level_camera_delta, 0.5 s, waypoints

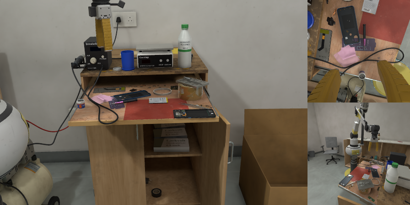R -202 227 1183, -1 100 0, 44 1 -90, 73. Camera 1212, -1 37 93, 100 3 0

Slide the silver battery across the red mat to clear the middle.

R659601502500547499499
